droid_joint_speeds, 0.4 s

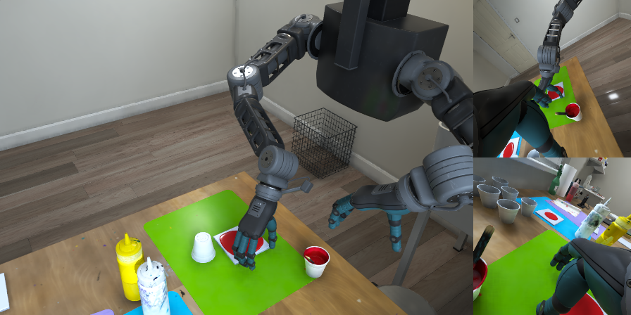R joints 75 -10 -92 62 -135 59 -109, 566 231 33, -3 15 -99, 97 26 1, 70, tips 15 5 124, 21 89 125, 4 90 125, -12 90 122. L joints 32 66 -6 95 103 -99 -55, 469 426 215, 1 0 -100, -29 96 0, 96, tips 15 12 123, 21 -106 124, 4 -106 125, -13 -107 122. Torso joints 308. Camera 1007 754 773, -47 -68 -56, -83 56 2

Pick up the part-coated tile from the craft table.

[-0.02, 0.01, -0.02, 0.00, -0.01, -0.04, -0.01, 0.27, 0.000, 0.000, 0.000, 0.000, 0.000, 0.000, 0.000, 0.000, 0.000, 0.000, 0.000, 0.000, 0.00, 0.00, 0.00, 0.00, 0.00, 0.00, 0.00, 0.00, 0.000, 0.000, 0.000, 0.000, 0.000, 0.000, 0.000, 0.000, 0.000, 0.000, 0.000, 0.000, 0.000]
